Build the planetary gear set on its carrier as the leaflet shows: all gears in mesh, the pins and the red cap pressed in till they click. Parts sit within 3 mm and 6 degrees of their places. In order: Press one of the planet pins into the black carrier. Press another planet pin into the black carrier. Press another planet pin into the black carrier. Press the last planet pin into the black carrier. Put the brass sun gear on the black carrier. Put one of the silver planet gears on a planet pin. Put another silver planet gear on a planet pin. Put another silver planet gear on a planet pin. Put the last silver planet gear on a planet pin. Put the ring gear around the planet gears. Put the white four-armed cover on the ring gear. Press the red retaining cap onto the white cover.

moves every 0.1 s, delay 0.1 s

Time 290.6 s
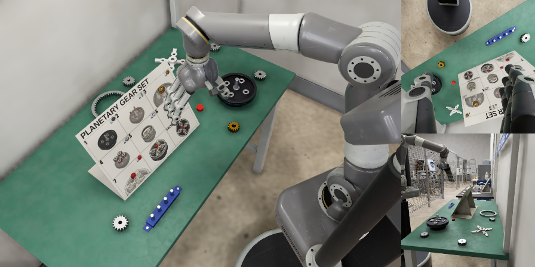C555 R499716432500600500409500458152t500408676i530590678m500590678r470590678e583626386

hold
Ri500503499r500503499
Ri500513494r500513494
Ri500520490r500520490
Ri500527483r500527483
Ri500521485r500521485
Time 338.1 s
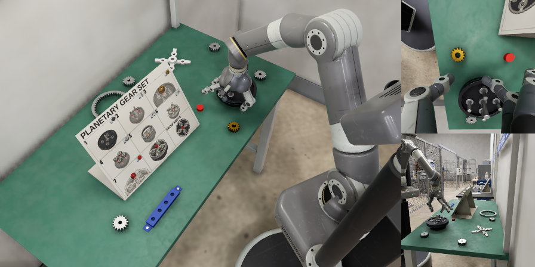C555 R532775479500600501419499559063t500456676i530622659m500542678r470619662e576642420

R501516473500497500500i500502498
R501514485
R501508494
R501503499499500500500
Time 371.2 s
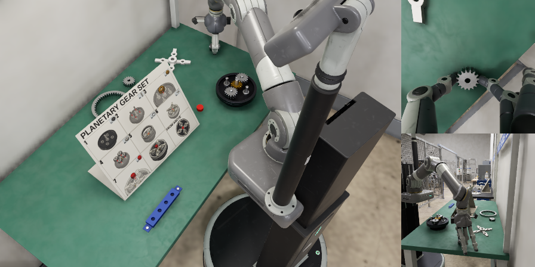C555 R516793584499600500501500600046t500463675i530618663m500532678r470616663e537682498

R500489498i500492505r500492505
R501478494500501499500i500492505r500492505
R503470480501505499500i500492505r500493504
R506469464500508500500i500492505r500493504
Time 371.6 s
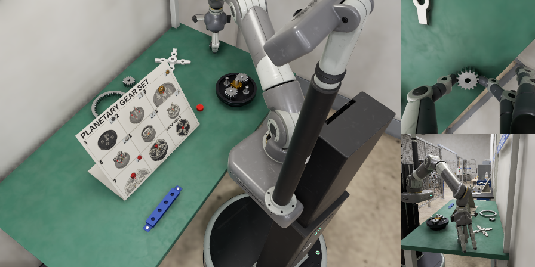C555 R516789584500600500502500600046t500463675i530607670m500532678r470607669e537678496

R508472455500509500500i500493504r500493504
R508477451499510500500
R508481450499510500500r500494503
R508482449499510499500
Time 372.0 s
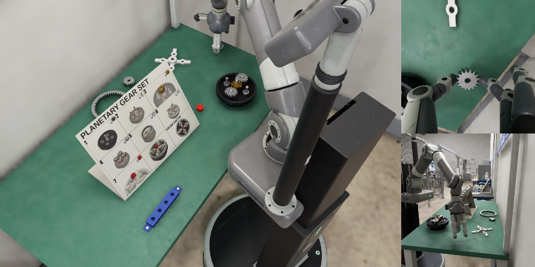C555 R519777565500600501515499599046t500463675i530599675m500532678r470599674e538657482

R509483448499511499500
R509484448499510500500
R508486448499510500500
R509488449498510499500
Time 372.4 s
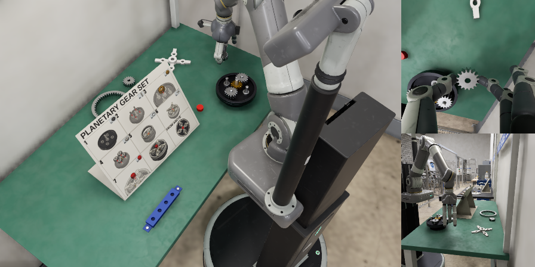C555 R522770543500600502531499595046t500463675i530599675m500532678r470595676e541641465

R508493452498509499500
R507498458499507500500
R505505471499504500500
R503509484499502499500
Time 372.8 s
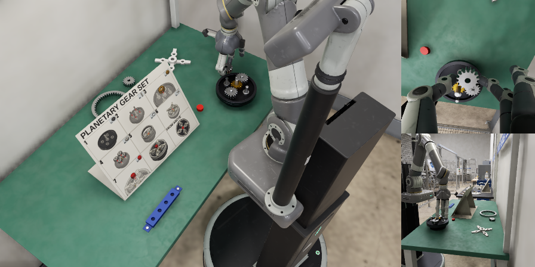C555 R526767522500600501543499590046t500463675i530599675m500532678r470595676e545632450

R500508495
hold
R500499500
hold
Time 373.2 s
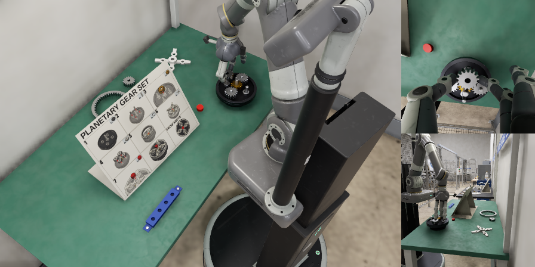C555 R526770518501600500545499589046t500463675i530599675m500532678r470595676e545632450

hold
R501502500
R502504499500499500500
R501505499
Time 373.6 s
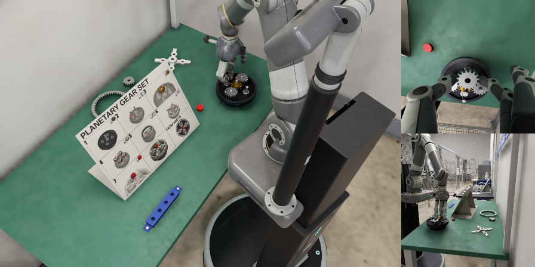C555 R527771518501600500545499589046t500463675i530599675m500532678r470595676e545632450

R500506500
R500507500
R500507500
R500507500
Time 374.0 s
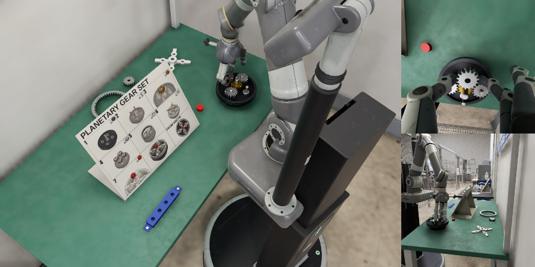C555 R527774518501600500544500590046t500463675i530599675m500532678r470595676e544633452

R500507499
R501508499
R501509500
R500507500
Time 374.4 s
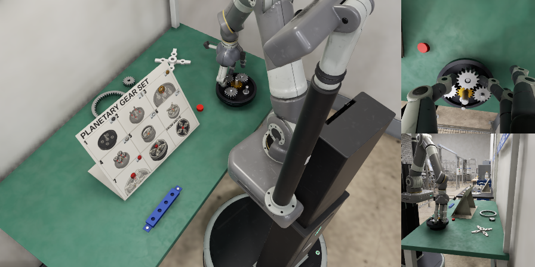C555 R527777517501600500544499590045t500464675i530599675m500532678r470595676e543634454

R500505500
hold
hold
hold
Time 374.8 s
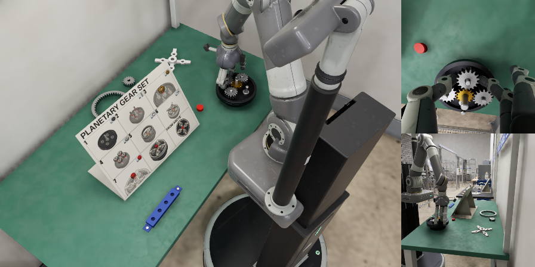C555 R527780518501600500544500590045t500464675i530599675m500532678r470595676e542635456

Rt500509498i500499500m500487497
Rt500503499m500495499
R500498500t500499500i500501500m500501500
R500496500t500498500i500501500m500502500
R500488500499500501500t500497500m500503500
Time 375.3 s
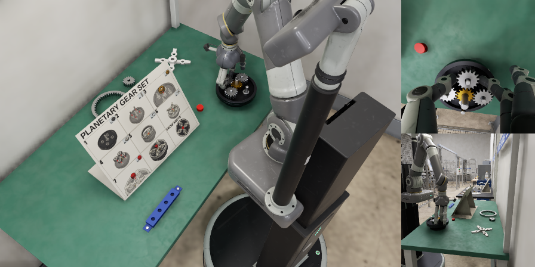C555 R527779517501600500544499590049t500462676i530599675m500534678r470595676e542635455

R498480500t500496500m500504500
R487475501500502500500t500490500i500512492m500511500r500514493
R473476503500506500500t500492500i500515491r500517491
R460484504500510500500t500494500i500516490r500517490
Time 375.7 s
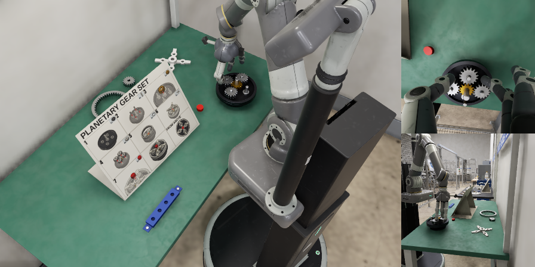C555 R523770518499600500546500589062t500456676i530605672m500542678r470602673e544632451

R453493506499514500500i500514489r500516489
R450499506499516500500r500513490
R450502505500517500500
R450503505500516500500i500509492r500503497
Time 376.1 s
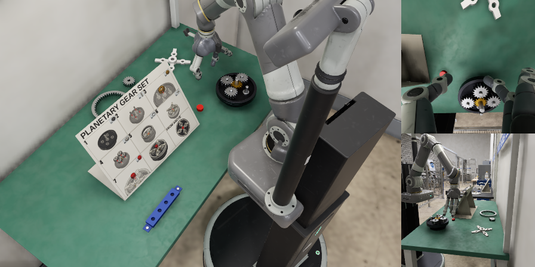C555 R502768520500600499565501576070t500452676i530617663m500546678r470622660e535635451

R450503505500516500500r500505496
R450504506501516501500
R451505506501516501500i500504496r500503497
R451505505500516501500i500502498
